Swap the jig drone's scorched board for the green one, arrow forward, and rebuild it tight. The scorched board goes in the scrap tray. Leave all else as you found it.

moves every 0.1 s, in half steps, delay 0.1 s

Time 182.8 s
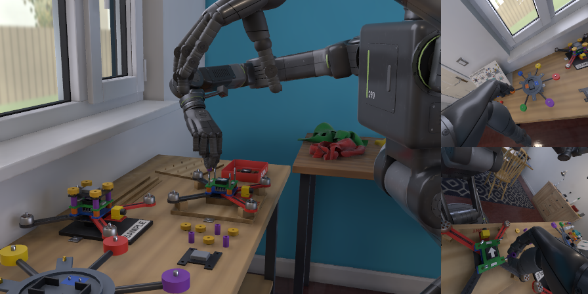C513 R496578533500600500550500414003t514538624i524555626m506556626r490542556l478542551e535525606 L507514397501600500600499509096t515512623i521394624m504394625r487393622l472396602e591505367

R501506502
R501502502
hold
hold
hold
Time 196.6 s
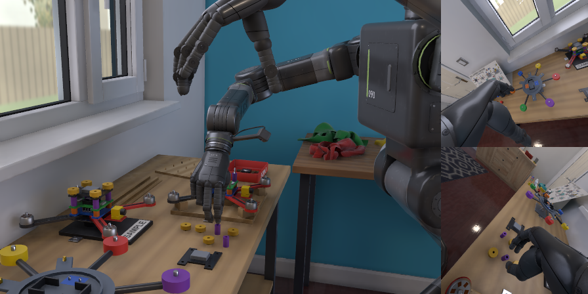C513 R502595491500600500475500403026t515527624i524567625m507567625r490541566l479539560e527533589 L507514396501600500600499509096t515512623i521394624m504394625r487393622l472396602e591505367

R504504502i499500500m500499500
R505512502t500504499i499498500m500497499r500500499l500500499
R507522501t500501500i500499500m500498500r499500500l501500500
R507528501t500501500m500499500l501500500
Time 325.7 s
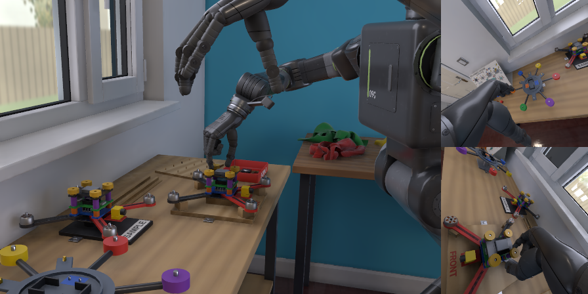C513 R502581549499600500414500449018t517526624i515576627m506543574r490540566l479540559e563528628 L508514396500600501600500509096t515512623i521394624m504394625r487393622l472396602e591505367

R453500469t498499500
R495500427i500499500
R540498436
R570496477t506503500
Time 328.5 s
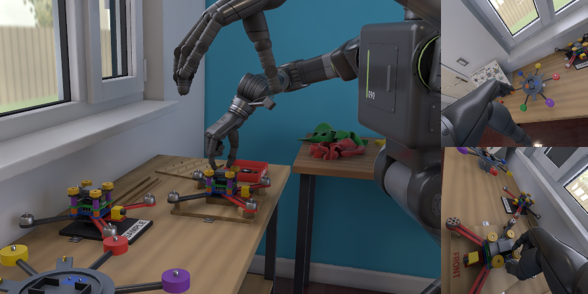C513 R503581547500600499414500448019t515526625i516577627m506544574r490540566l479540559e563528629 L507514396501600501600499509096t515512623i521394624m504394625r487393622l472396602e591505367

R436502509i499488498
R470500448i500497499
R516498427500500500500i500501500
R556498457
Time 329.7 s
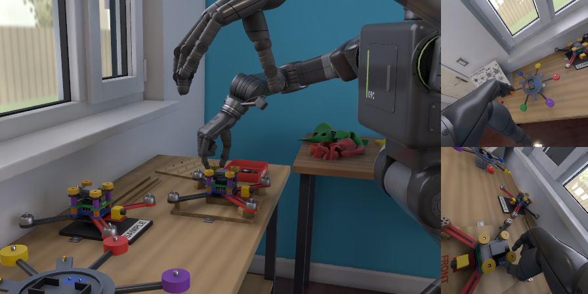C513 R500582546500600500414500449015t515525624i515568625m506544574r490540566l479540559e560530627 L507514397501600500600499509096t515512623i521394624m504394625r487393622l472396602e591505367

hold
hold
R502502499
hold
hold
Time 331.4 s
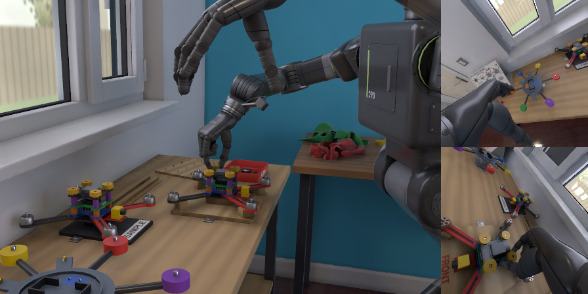C513 R500582546500600500413500451008t516530624i515563625m506544570r490540562l479540556e560531626 L507514397501600500600499509096t515512623i521394624m504394625r487393622l472396602e591505367

R501498502500546500500m500500497r500500497l500501498
R501498502500548500500
R501498502500548500500t504517494i503481493m500500497r500501497l500500498
R501498502500548500500t505510497i501488496m500500497l500501498
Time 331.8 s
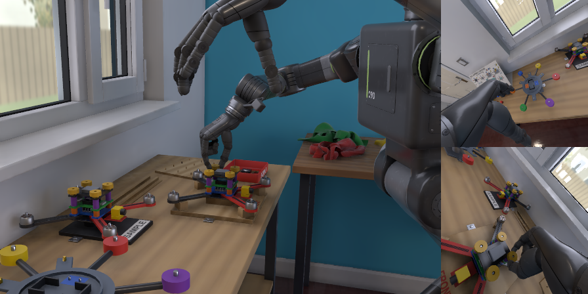C513 R500582545500600500403500475007t512531624i516563625m506544567r490540559l479541554e557533624 L507514396501600500600499509096t515512623i521394624m504394625r487393622l472396602e591505367

R501498502500548500500t506512497i501487496m500500497
R501498502500548500500t507515496i501485495m500501498r500501499l500501498
R503498501502548499500t508518495i502482494l500500499
R503498501502548499500t509521493i503480493r499501499
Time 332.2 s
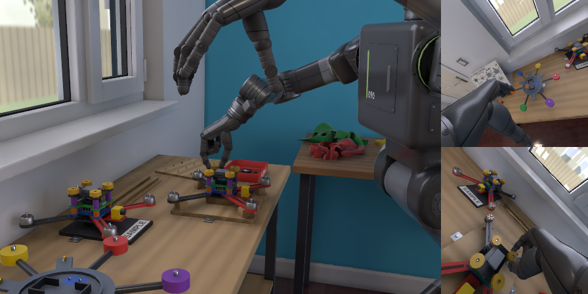C513 R500582545500600499401500512008t511530624i515563625m506545563r490542557l478542551e551539617 L507514397501600500600499509096t515512623i521394624m504394625r487393622l472396602e591505367

R501498502500484500500t510522492i504479492r499501499
Rt510522493
hold
hold
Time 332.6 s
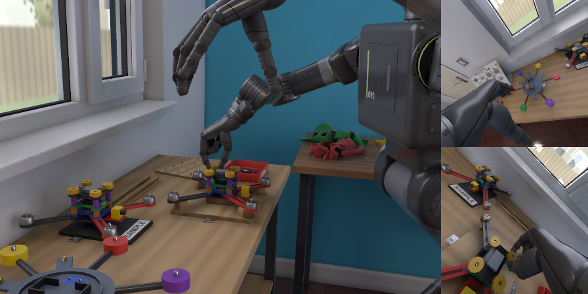C513 R500582546500600500400500510008t514530624i517562625m506545563r490543556l478542551e553539618 L507514397501600500600499509096t515512623i521394624m504394625r487393622l472396602e591505367

hold
Rt503512496i500488496
R502498499498498501500t500501500i500499500
Rt500499500i500501500
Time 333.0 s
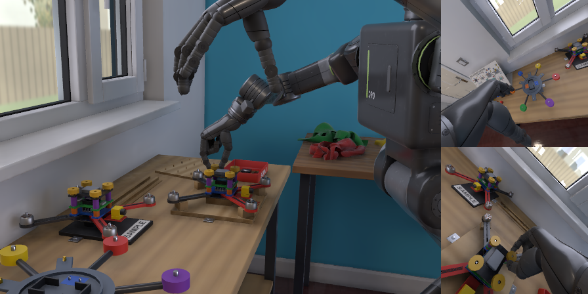C513 R500582546500600500400500509009t514530624i516563625m506545563r490543556l478542551e553539618 L507514397501600500600499509096t515512623i521394624m504394625r487393622l472396602e591505367

R502496499500502500500t501499500i501501500
R502480499t501498500i500501500
R501460502502500499500t501498500i501502500
R504436511500488500500t501493500i500508500m500499504r500498502l500499501
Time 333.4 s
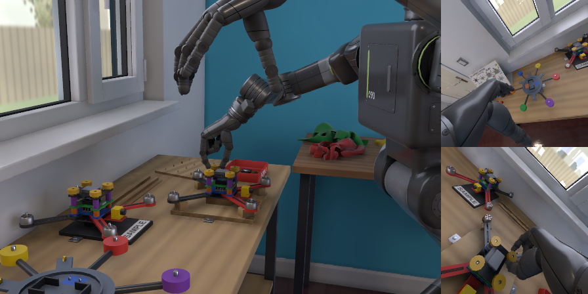C513 R500580545500600499400500509012t514528624i517565626m506545563r490543556l478542551e552538618 L507514397501600500600499509096t515512623i521394624m504394625r487393622l472396602e591505367

R509420525500474500500t501489500i499511500m500498507r500498506l500500503
R523420553500464500500m500498507r500500505l500499504
R536434581500458500500t500495500i498504500m500500506r500500503l501498506
R546454602500456500500m500501504r500500502
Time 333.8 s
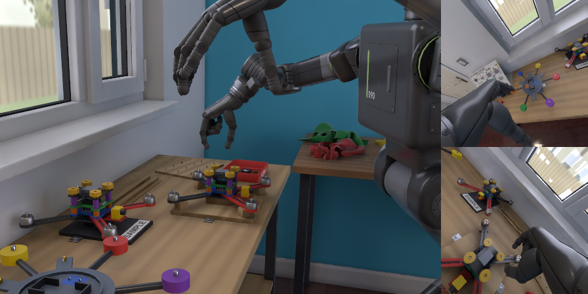C513 R502567550500600500400500494026t515518624i516576626m506543569r490541561l478541554e557530625 L507514396501600500600499509096t515512623i521394624m504394625r487393622l472396602e591505367

R549468608500456500500m500501503r500500502l500500502
R547478600500460500500r500500502l500500502
R540480587500466500500r500500502
R529484568499474498500r500500502
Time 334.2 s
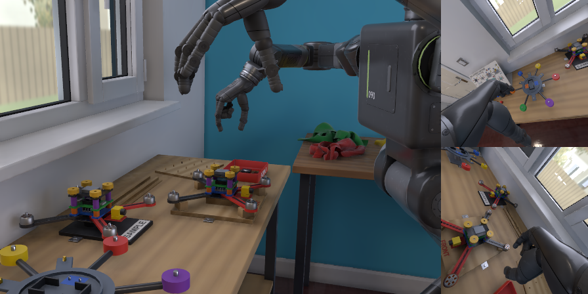C513 R512559572500600500407500463029t515516624i515577626m506544574r490541563l478539559e591507639 L508514397500600500600500509096t515512623i521394624m504394625r487393622l472396602e591505367

R522488554499480498500r500500502l501500501e568462503
R513494536500486500500e544480500
R508494523498490501500r500499501e530486499
R504498511500494500500
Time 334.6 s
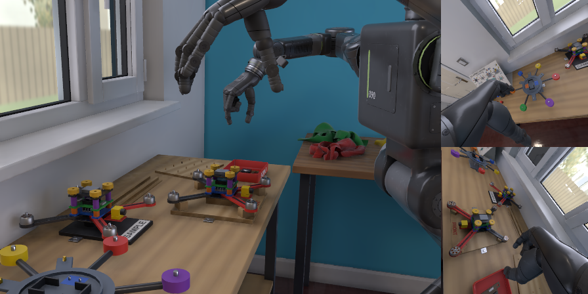C513 R517557582499600500413499452029t515516624i515577626m506544574r490541566l479539560e601500639 L507514397500600500600500509096t515512623i521394624m504394625r487393622l472396602e591505367

R501498506
hold
hold
hold
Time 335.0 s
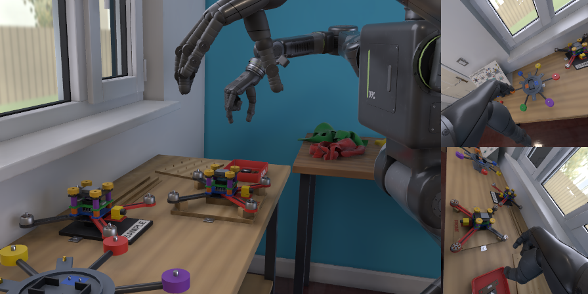C513 R517557583499600500413499450029t515516624i515577626m506544574r490540566l479539560e602500639 L507514397500600500600500509096t515512623i521394624m504394625r487393622l472396602e591505367

hold
hold
R497500499
hold
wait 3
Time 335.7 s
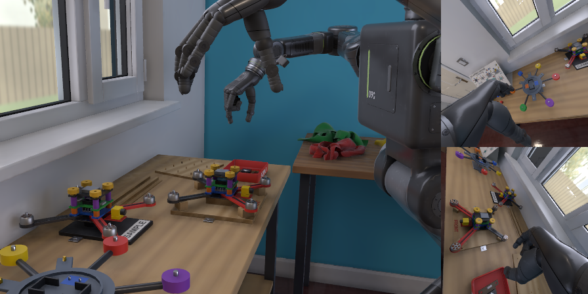C513 R517557583500600500413500450029t515516624i515577626m506544574r490540566l479539560e601500639 L507514397500600500600500509096t515512623i521394624m504394625r487393622l472396602e591505367

hold
hold
hold
hold
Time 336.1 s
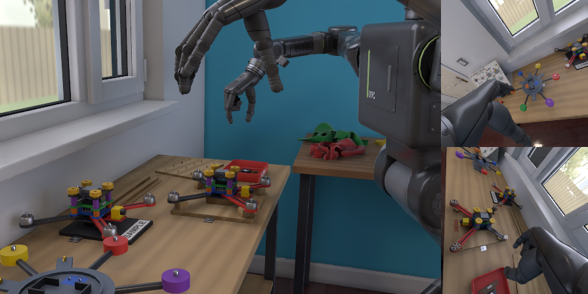C513 R517557583500600500413500450029t515516624i515577626m506544574r490540566l479539560e601500639 L507514397500600500600500509096t515512623i521394624m504394625r487393622l472396602e591505367

hold
hold
hold
hold
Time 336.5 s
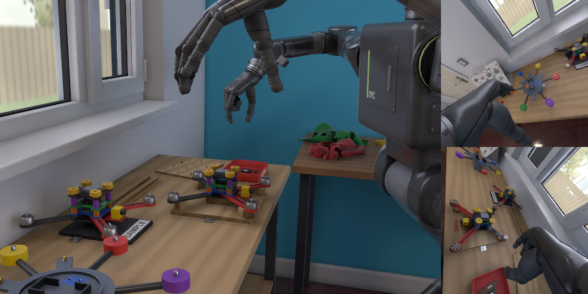C513 R517557583500600500413500450029t515516624i515577626m506544574r490540566l479539560e601500639 L507514397500600500600500509096t515512623i521394624m504394625r487393622l472396602e591505367

done
